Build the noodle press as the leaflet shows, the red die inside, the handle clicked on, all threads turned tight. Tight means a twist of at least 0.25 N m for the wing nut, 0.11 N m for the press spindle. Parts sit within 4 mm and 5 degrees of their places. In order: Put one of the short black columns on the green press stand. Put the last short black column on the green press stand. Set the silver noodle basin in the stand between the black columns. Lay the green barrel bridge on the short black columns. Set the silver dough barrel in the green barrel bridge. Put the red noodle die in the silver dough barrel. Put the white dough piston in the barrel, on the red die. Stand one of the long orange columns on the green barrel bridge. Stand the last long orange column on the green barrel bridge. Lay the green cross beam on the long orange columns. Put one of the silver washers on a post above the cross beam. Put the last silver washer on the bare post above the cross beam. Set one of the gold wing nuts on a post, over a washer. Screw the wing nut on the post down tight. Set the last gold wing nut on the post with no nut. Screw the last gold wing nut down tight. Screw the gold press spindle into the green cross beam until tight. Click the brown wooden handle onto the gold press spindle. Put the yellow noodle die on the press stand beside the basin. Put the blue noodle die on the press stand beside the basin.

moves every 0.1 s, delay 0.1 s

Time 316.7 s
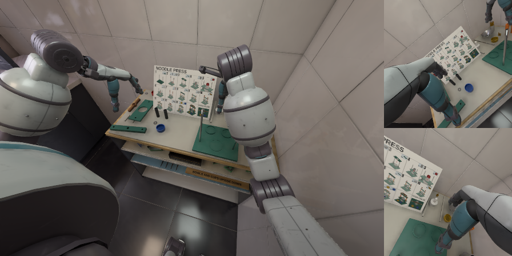C549 R540595375500600500546500589119t521486652i530630654m506630655e568620279 L429586367500600501454501411119t521513652i530370654m506370654e351599282 E527550

hold
R500502500 L500501500
R500503500e500497494 L500502500e501498496
Re500493489 L500502500e502496493
R500500500e500487486 L500501500e502492491
Re500486483 Le502492489
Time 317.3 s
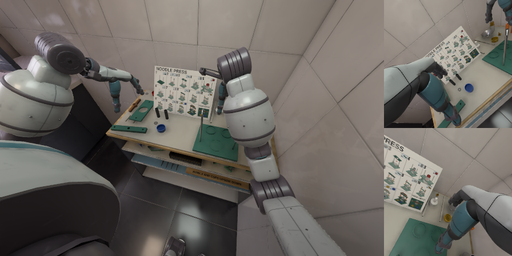C549 R541598378500600500546500589119t521486652i530630654m506630655e569620278 L431589370500600501454501411119t521513652i530370654m506370654e352601282 E527550

R500502499e499484482 L500501499e503491489
Re499483483 Le503492490
R500501500e499486485 L500500500e502494492
R500501500e499490490 L500500500e502496495
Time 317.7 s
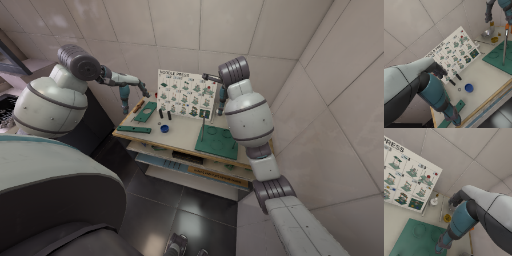C549 R544607385500600500546500589119t521486652i530630654m506630655e573622279 L434598377500600501454501411119t521513652i530370654m506370654e357606285 E527550

R500499500 Le501498498
L500500500
L500501500
hold
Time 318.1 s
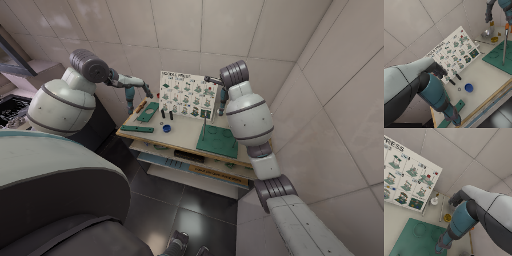C549 R546610387500600500546500589119t521486652i530630654m506630655e574624280 L436601379500600500454500411119t521513652i530370654m506370654e358608287 E527550

hold
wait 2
Li501500500m501500500
Li503500500m502500500
Li503500500m503500500
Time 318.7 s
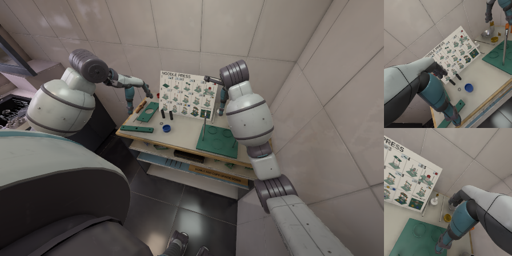C549 R546610387500600500546500589119t521486652i530630654m506630655e574623280 L436600379500600501454501411119t521514652i530371654m506370654e358608287 E527550

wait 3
R500500500
Li501500500
B500501500
B500503499
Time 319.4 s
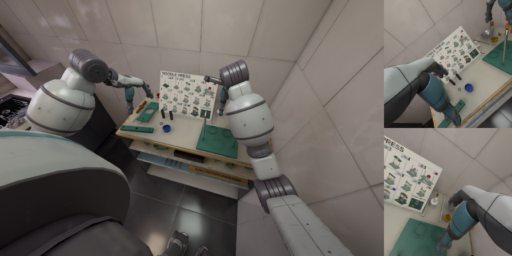C549 R546610387500600500546500589119t521486652i530630654m506630655e574623280 L435600379500600501454501411119t521514652i534371654m509370654e358608287 E527550

B499506498
B499509496
B499512495
B498515494
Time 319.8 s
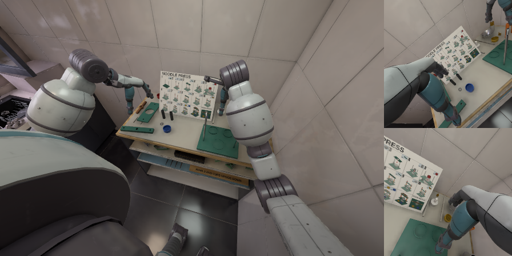C549 R546610387500600500546500589119t521486652i530630654m506630655e574623280 L435600379500600501454501411119t521514652i534371654m509370654e358608287 E527550

B498518494
B498520493
B498523492
B497525490
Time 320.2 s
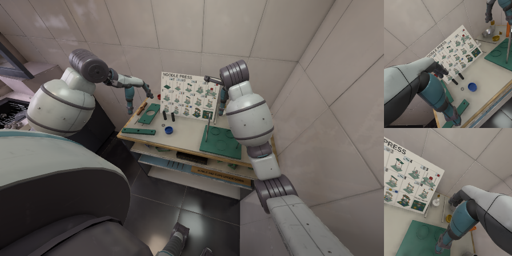C549 R546610387500600500546500589119t521486652i530630654m506630655e573623280 L435600379500600501454501411119t521514652i534371654m509370654e358608287 E527550

B497528489
B497530489
B497532488
B496533487
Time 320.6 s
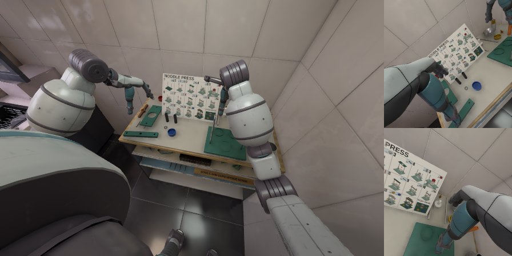C549 R546610387500600500546500589119t521486652i530630654m506630655e574623280 L435600379500600501454501411119t521514652i534371654m509370654e358608287 E527550

B496535486
B496537486
B496539486
B496540485
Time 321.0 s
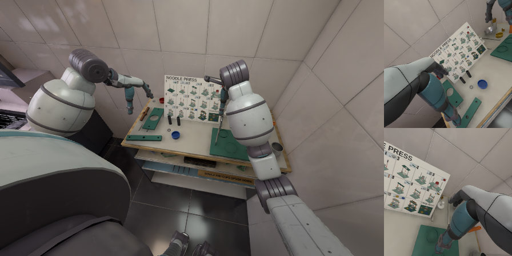C549 R546609387500600500546500589119t521486652i530630654m506630655e573623280 L435600379500600501454501411119t521514652i534371654m509370654e358608287 E527550

B496541485
B496542484
B496542484
B496542484
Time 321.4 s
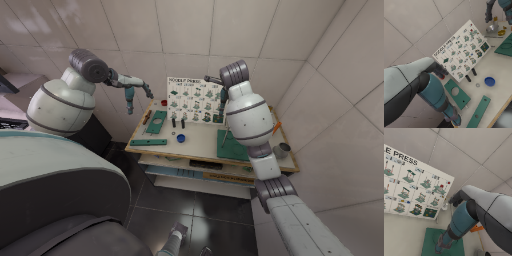C549 R546610387500600500546500589119t521486652i530630654m506630655e574623280 L436600379500600501454501411119t521514652i534371654m509370654e358608287 E527550

B496543484
B496543484
B496543484
B496542485
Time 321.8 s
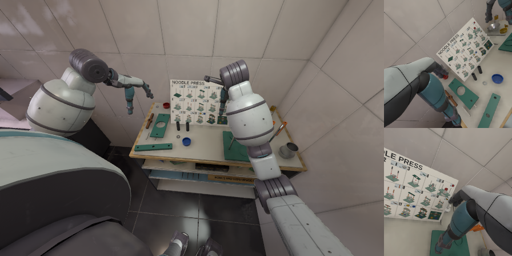C549 R546610387500600500546500589119t521486652i530630654m506630655e574623280 L436600379500600501454501411119t521514652i534371654m509370654e359608287 E527550

B495541485
B496540485
B496539485
B496538485
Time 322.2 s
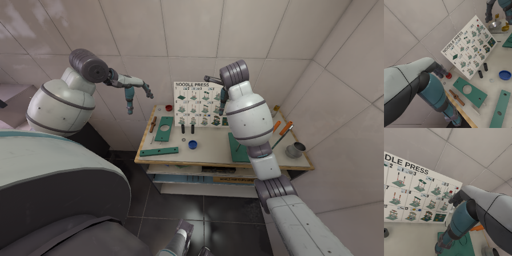C549 R546609387500600500546500589119t521486652i530630654m506630655e574623280 L436600379500600501454501411119t521514652i534371654m509370654e359608287 E527550

B496537486
B497536487
B497534488
B497531488
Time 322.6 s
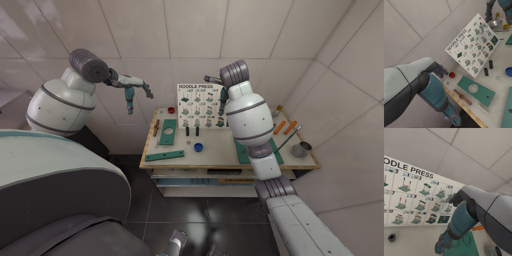C549 R546609387500600500546500589119t521486652i530630654m506630655e574623280 L436600379500600501454501411119t521514652i534371654m509370654e359608287 E527550

B497529489
B497527489
B497525490
B497522492
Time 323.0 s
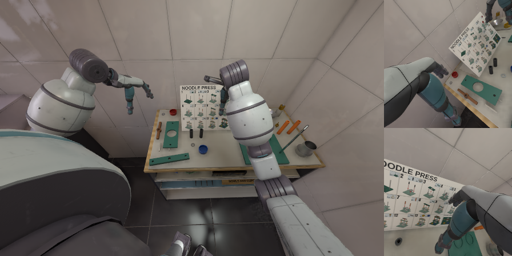C549 R546610387500600500546500589119t521486652i530630654m506630655e574623280 L436600379500600501454501411119t521514652i534371654m509370654e359608287 E527550

B498519493
B498517494
B499514494
B499511496
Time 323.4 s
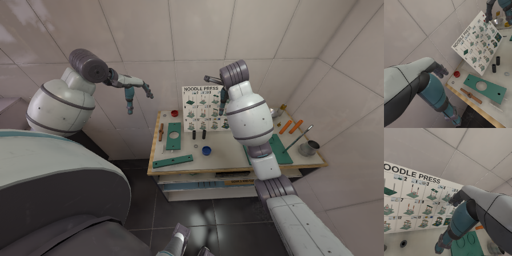C549 R546610387500600500546500589119t521486652i530630654m506630655e574623280 L436600379500600501454501411119t521514652i534371654m509370654e359608287 E527550

B499508497
B499506498
hold
hold
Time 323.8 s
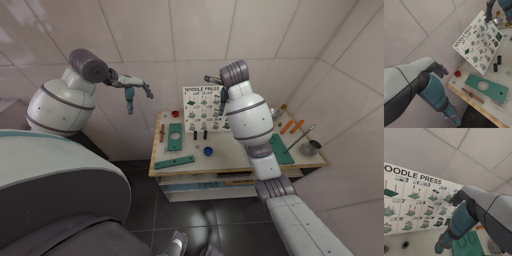C549 R546609387500600500546500589119t521486652i530630654m506630655e574623280 L436600379500600501454501411119t521514652i534371654m509370654e359608287 E527550

hold
E499500
E484499
E456496
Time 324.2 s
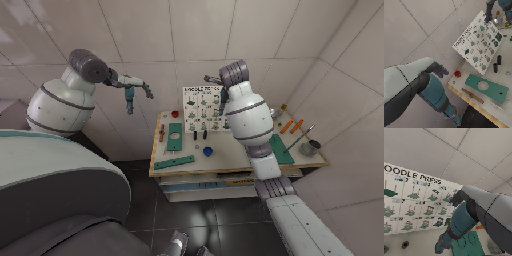C549 R544610387500600500545500589119t521486652i530630654m506630655e573623281 L434600378500600501455501411119t521514652i534371654m509370654e358608285 E526550

E421493
E392490
E377489
E380489
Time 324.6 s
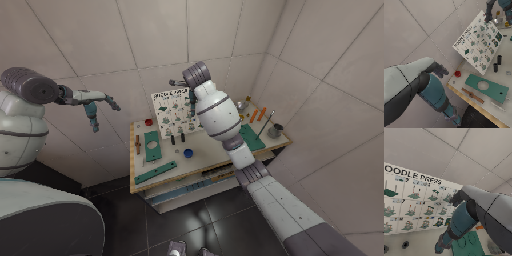C547 R484610392500600500510500600119t521486652i530630654m506630655e550624304 L385601344500600501490501400119t521514652i534371654m509370654e348609230 E505548

E402491
E437494
hold
hold
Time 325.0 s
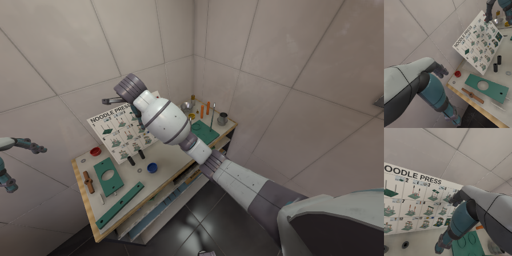C545 R432611378500600500476500597119t521486652i530630654m506630655e523625316 L354602300500600501524501403119t521514652i534371654m509370654e356609180 E486546

hold
hold
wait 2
R507503505501496501500e517499507 L502504505499504500500t500499500i500504501m500502500
R517507511501492501500e538497515 L504509511499509501500t500495501i500508501m500505500
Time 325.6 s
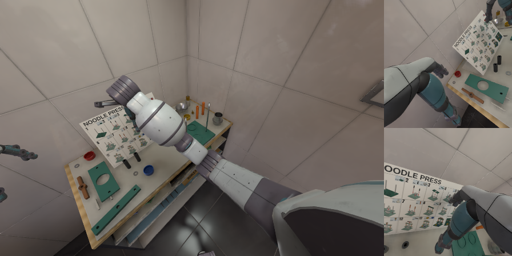C545 R430611377500600500475500597119t521486652i530630654m506630655e524625317 L353602298500600501525501403119t521514652i534371654m509370654e357609178 E485546

R530512519502488502500e564492524 L508514519499514502500t500492501i500510501m500508500
R539514523501484503500e579486527 L512516524498517503500t500490501i500510500m500510500
R548515524500481503500e580489518 L515519525498519503500t500490501i500510500m500511500
R551513524499480502500e569494506 L518520524499520504500t500490500i500510500m500511500
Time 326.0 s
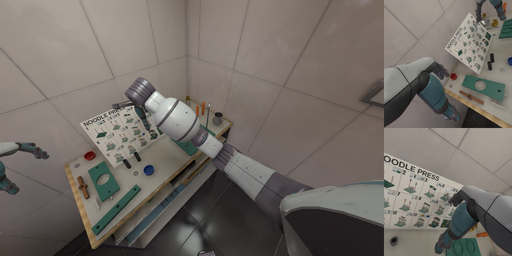C545 R442616384498600503457496590119t521486652i530630654m506630655e552620326 L357608306497600498504498400101t522504653i534384655m509380654e353605182 E485546

R552511522499480501500 L519521522500520504500t500489500i500511500m500511500
R552508522499481500500 L521520520501520505500t500489500i500511500m500511500
R553509523499481499500 L523521519502520505500t500490500i500510500m500511500
R553510524499481499500 L526521519502520505500t500490500i500510500m500511500
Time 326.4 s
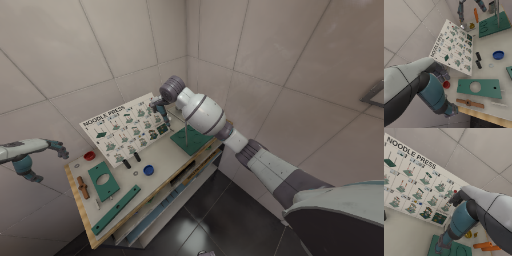C545 R462620393497600502434497575119t521486652i530630654m506630655e574618326 L364616315489599500476497403074t522491653i534398655m509394654e350603188 E485546

R552510524499481499500 L527520518503520505500t500491500i500510500m500511500
R548509522499483498500 L528520517503520505500t500490500i500511500m500511500
R537506517499487499500 L529520515504519505500t500491500i500506500m500506500
R525504512499491499500 L529520515505519506500t500491500i500504500m500505500
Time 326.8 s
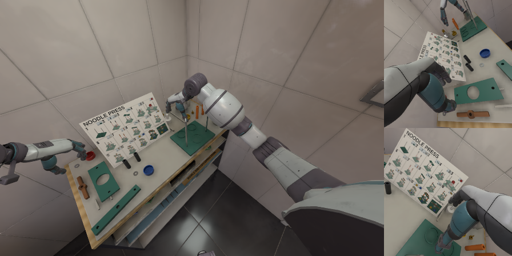C545 R482623402499600500417499556119t521486652i530630654m506630655e588613325 L375624322482598507450498414049t522479654i534411655m509408655e350604193 E485546

R512502506499495499500 L530520514505519505500t500498499i500503499
L530520513505520505500t501487497i499509498m500509498
R500500500500500500500 L530520513506520505500t500499500i500500499m500502500e508514511
L530520513506519504500t500495500i500501500m500502500e510516511
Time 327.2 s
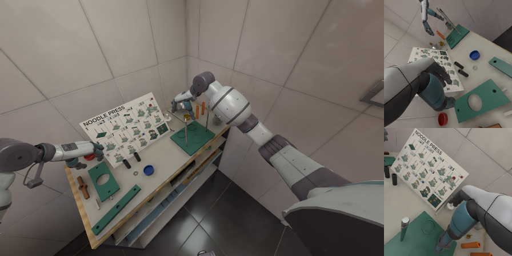C545 R487624404500600499414500550119t521486652i530630654m506630655e590612325 L388632329478595520428498430032t522469652i533417654m509415654e352609198 E485546

L531520513506519504500t499504501i500495501m500497501
L531518513507519503500
L530520512507519503500
L527518511507518502500
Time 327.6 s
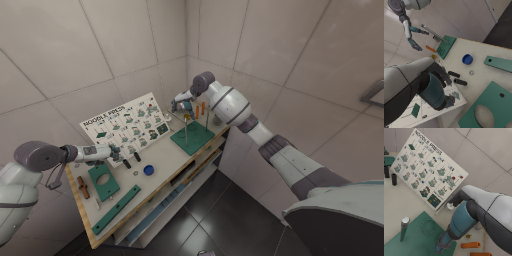C545 R487624404500600500414500551119t521486652i530630654m506630655e590612325 L400640335480592534413499452038t521471653i533413654m509413654e356614203 E485546

L521514509506514502500
L515510506504510501500
L508505503
hold
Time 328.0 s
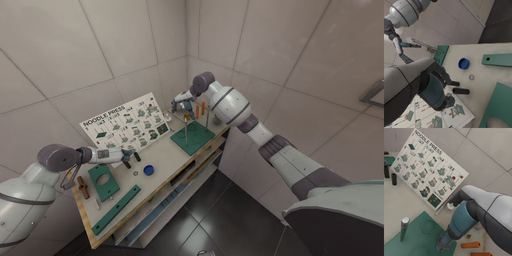C545 R487624404500600500414500551119t521486652i530630654m506630655e590612325 L409645339485588544405499468039t521472653i533413654m509413654e358617206 E485546

hold
hold
L501508500
L502516500
L501522500
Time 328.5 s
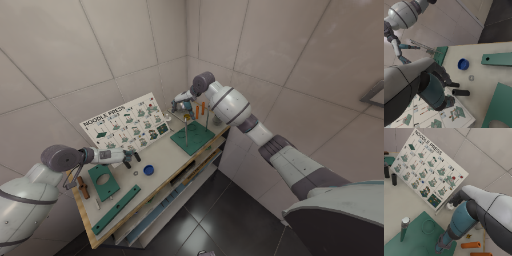C545 R487624404500600500414500551119t521486652i530630654m506630655e590612325 L409648339485588544405500468039t521472653i533413654m509413654e359618205 E485546

L500521502
L499518503e507509499
L499516505
L499513505
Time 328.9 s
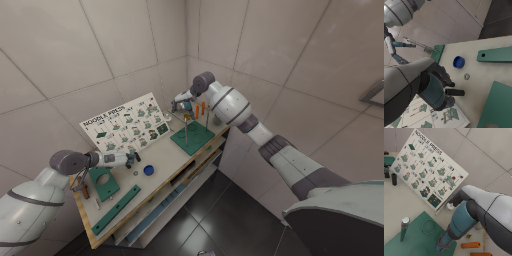C545 R487624404500600499414500551119t521486652i530630654m506630655e590612325 L409656340485589544405500468039t521472653i533413654m509413654e361621205 E485546

L499510505
L499506503
hold
hold
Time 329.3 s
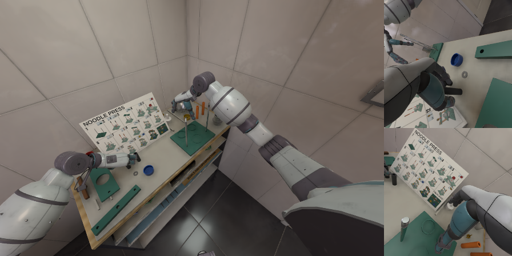C545 R487624404500600500414500551119t521486652i530630654m506630655e590612325 L409659341485588544405500468039t521472653i533413654m509413654e362622205 E485546

hold
Lt500498500i500501500m500502500
Lt500495500i500504500m500505500
hold
Lt500496500i500504500m500505500
Lt500497500i500504500m500505500
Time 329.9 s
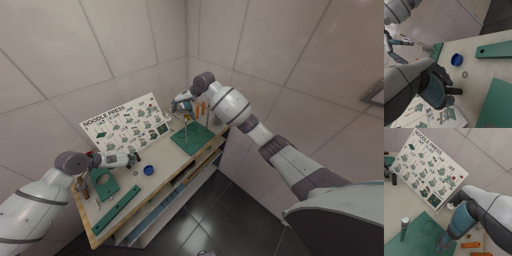C545 R487624404500600500414500551119t521486652i530630654m506630655e590612325 L409658341485588544405500468030t521467653i533416654m509417654e362622205 E485546

Lt500497500i500504500m500505500
Lt500497500i500504500m500505500
Lt500497500i500504500m500505500
Lt500496500i500504500m500505500
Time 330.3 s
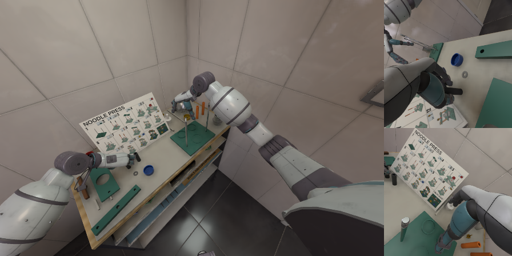C545 R487624404500600500414500551119t521486652i530630654m506630655e590612325 L409658341485588544405500468021t522464653i533421654m509423655e362622205 E485546

Lt500496500i500505500m500505500
Lt500499500i500505500m500505500
Lt500502500i500505500m500500499
Lt500499500i501500500m500501499
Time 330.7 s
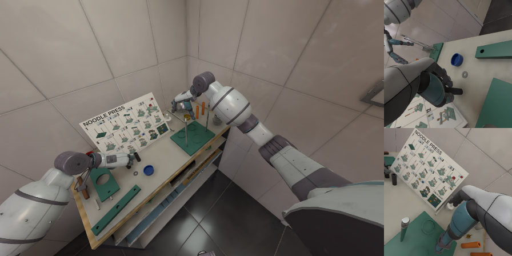C545 R487624404500600500414500551119t521486652i530630654m506630655e590612325 L409658341485588544405500468015t522462653i533426655m509428655e362622205 E485546

Lt500491498i500501499m500503498
Lt501486496i499503498m500506498
Lt501487497i499505498
R501499500 L500499500t501489497m500506498
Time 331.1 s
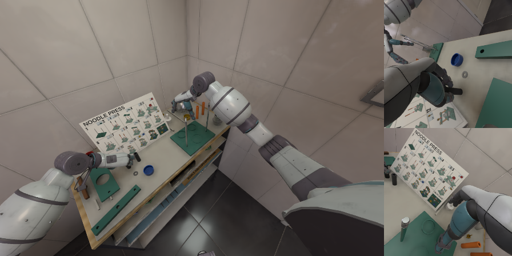C545 R487624404500600500414500551119t521486652i530630654m506630655e590612325 L409658341485588544405500468012t522460653i534426654m509428654e362622205 E485546

R504492503 L500490500
R509483506 L500479500
R516471511500500499500 L500470501
R521465514 L502467501
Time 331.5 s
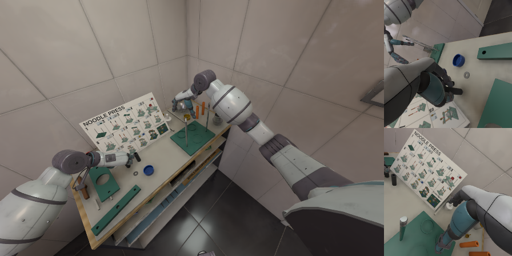C545 R490619406500600500414500551119t521486652i530630654m506630655e591609327 L409653341485588544405500468012t522460653i534427654m509428655e360620207 E485546

R524460516499500499500 L510460504500501500500
R527460518 L520456507500502500500
R532463520499500499500 L530455512499503500500e503501536
R535469522 L537459514499504500500e508505544
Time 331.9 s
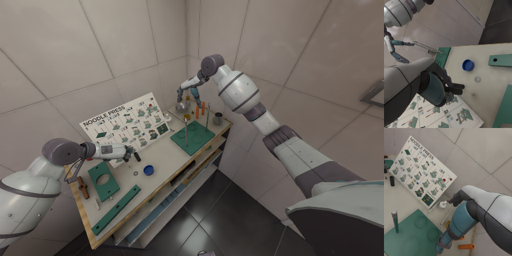C545 R500604412501600499414502550119t521486652i530630654m506630655e594599332 L414637343485588545405499470012t522460653i534427654m509428655e359618216 E485546

R538482522500500500500 L541462517499504500500m499507497
R537496521501500501500 L544466518500504500500
R530504516 L544465519500504500500t500488497i499506498
R521505512501500501500 L544467519500504500500
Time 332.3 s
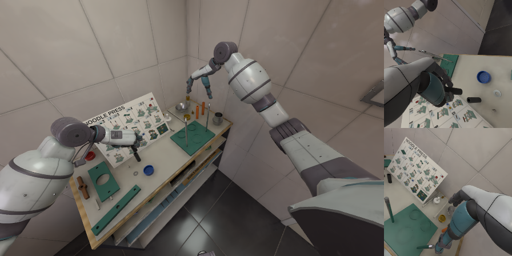C545 R514598420501600499414501550119t521486652i530630654m506630655e599595332 L431621349488588545403499475012t522460653i534427654m509428654e364619237 E485546

R510505505 L545468519500504499500
L545469519500504499500
L545469519500504500500
L546470519500504500500e529493553
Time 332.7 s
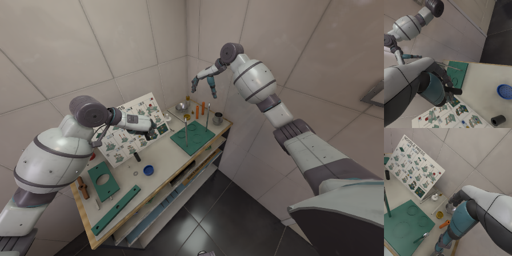C545 R518599423500600500413500550119t521486652i530630654m506630655e601595331 L449608357490589545402499481011t522459653i534427654m509428654e373618259 E485546

L547471519500505500500e532492551
L548472519501505500500
L547472519501504500500
L548475519500504499500
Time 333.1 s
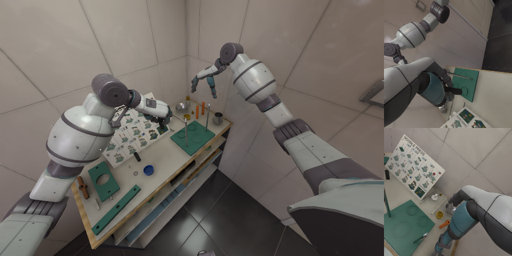C545 R518599423500600500413501550119t521486652i530630654m506630655e600595332 L469597365493589546401499487011t522459653i534427654m509428654e386613280 E485546

R500500500 L547478519500504499500
L545482519501504500500
L536488515501503500500t501487496i498507498m500507497
L526493510t501485496m500508497
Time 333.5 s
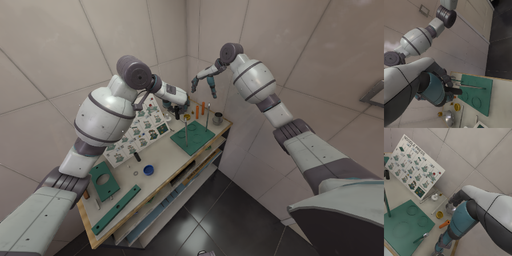C545 R518599423500600500413501550119t521486652i530630654m506630655e600595332 L488588372495589546400499492011t522459653i534427654m509428654e398607295 E485546

L512497505501501499500
hold
hold
hold
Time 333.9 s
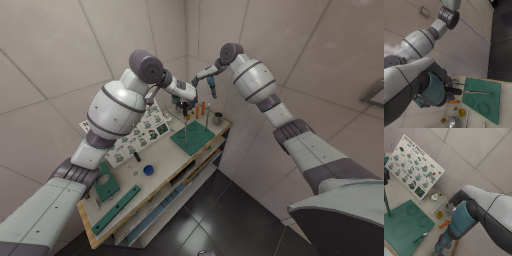C545 R518599423500600500413500550119t521486652i530630654m506630655e601595332 L492587374497588547400499494011t522459653i533427654m509428655e401607296 E485546

hold
L501500500
L501500500499500500500
L501502502496500501500
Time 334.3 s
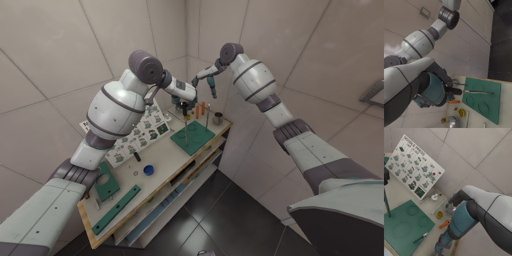C545 R518599423500600500413500550119t521486652i530630654m506630655e600595332 L492587374497588547400500494011t522459653i533427654m509428655e401607296 E485546

L501505503493500501500
L502507504493500500500
L502508503494500500500
L501508502
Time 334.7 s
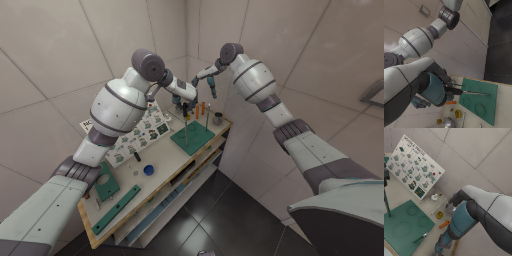C545 R518599423500600500413500550119t521486652i530630654m506630655e601595332 L493590375496592539400499494011t522459653i533427654m509428655e403606298 E485546

L501507500
L500508500
L500507500e502506497
Le502505498
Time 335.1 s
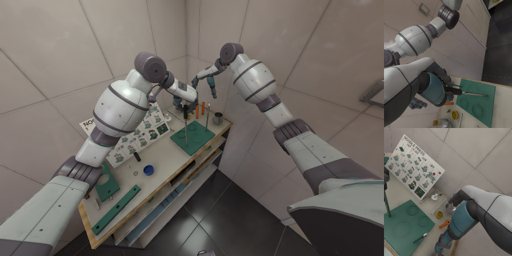C545 R518599423500600500413500550119t521486652i530630654m506630655e601595332 L493593375496593538400498494011t522459653i533427654m509428655e403607298 E485546

L500502500
hold
hold
L500505499
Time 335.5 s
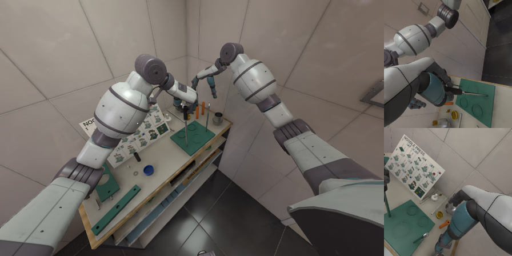C545 R518599423500600500413500550119t521486652i530630654m506630655e601595331 L493593375496593538400498494011t522459653i533427654m509428655e403608297 E485546

L500510500
L500512500
L499509500
L500508500
